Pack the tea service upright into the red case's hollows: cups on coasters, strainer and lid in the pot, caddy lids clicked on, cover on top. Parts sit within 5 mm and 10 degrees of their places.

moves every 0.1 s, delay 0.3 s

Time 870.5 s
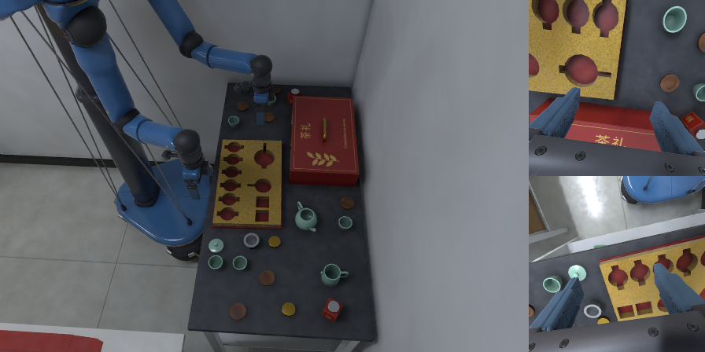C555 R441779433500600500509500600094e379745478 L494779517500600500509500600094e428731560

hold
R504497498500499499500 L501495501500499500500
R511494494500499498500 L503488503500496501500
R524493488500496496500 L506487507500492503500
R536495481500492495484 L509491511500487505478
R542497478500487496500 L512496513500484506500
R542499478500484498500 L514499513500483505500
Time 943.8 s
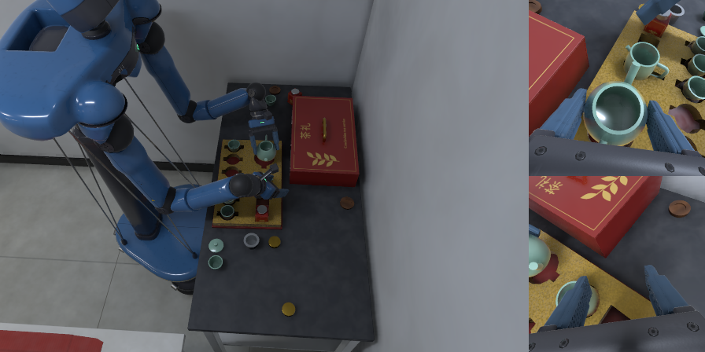C555 R513799446554571545564500423072e412796428 L498804489517570431403500476079e416796537

R550512498500511499500
R550512498500510499500
R549511497499510499500 L500500500
R549511497499511499500
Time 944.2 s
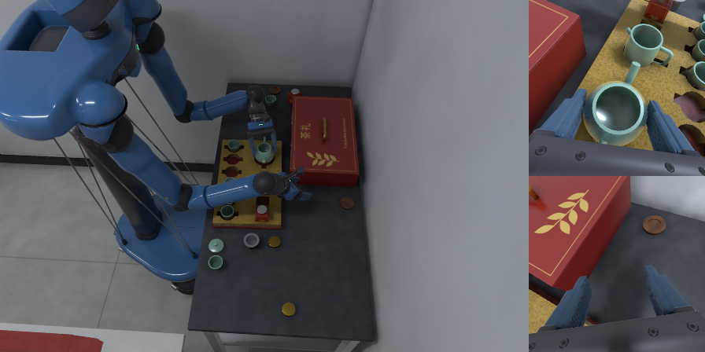C555 R538804445561571535549500413072e430789429 L497810491516571431403500477079e413797538

R548512498500510500500
R547514497500510500500
R541517497499509499500
R533520498499507499500
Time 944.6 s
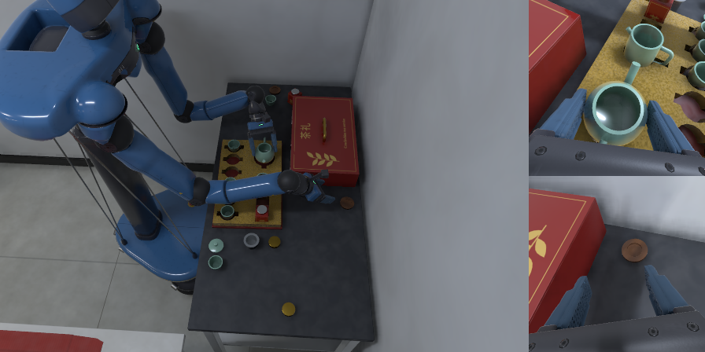C555 R558808444566571526537500407072e441783431 L497810491516571431403500477079e413797538

R521519498500505500500
R508516498
R501512498
R499506499
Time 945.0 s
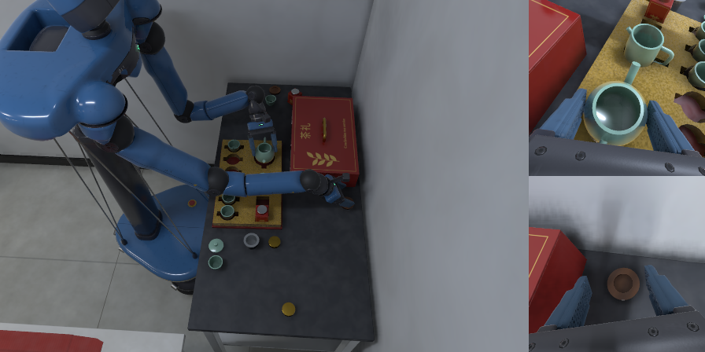C555 R578816444569571517524500403072e459767433 L497810491516571431403500477079e413797538

hold
hold
hold
L500500501
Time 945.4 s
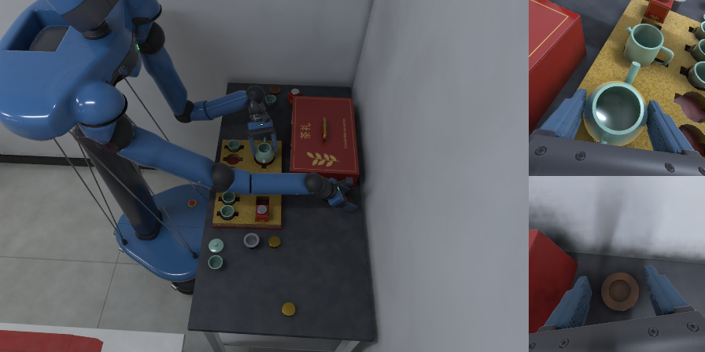C555 R579820444569571516523500403072e460766433 L497810491516571431403500477079e413797538

L500501501501499500500
L499503501
L499506500
R500503500 L500510500
R500507500 L500513500
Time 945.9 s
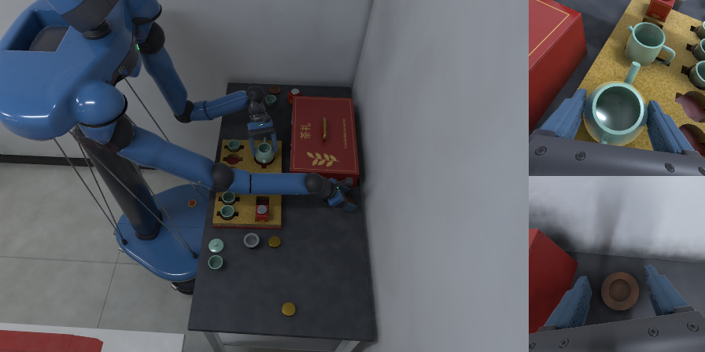C555 R579820444569571516523500403072e460766433 L497811491517571432403500476079e413797538

R500507500 L499510501
R500505500 L499505501
R500503500 L500501500
hold
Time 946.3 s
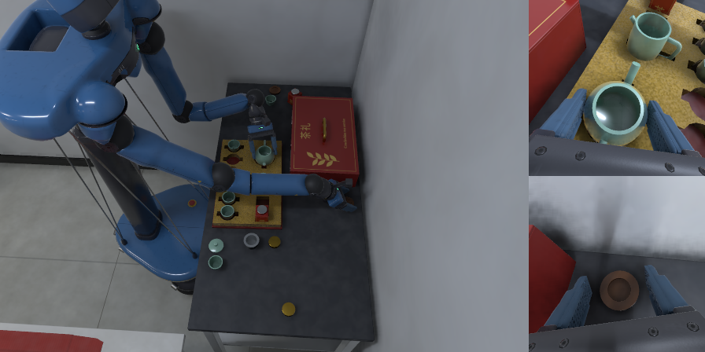C555 R579822444569571516523500403072e460766433 L497815491516571432403500476079e412797538

hold
R499499500500500500460 L499499500500500500511
R499499500500500500460
R500500500500500500460
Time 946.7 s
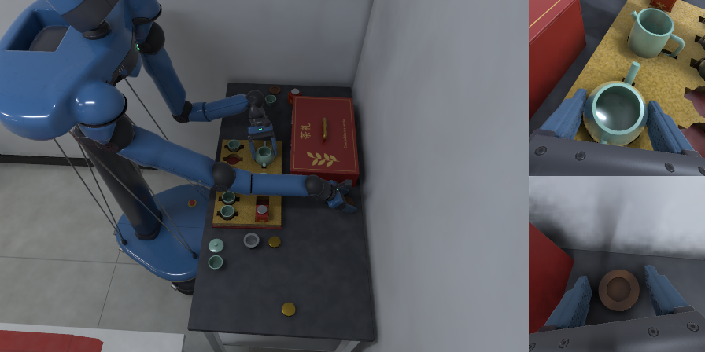C555 R579823444569571516523500403072e461765433 L497816491517571432403500476079e411797538

R500500500500500500460
R500499500500500500460
R499499500500500500490 L500500500
R500498500500500500490 L500499500
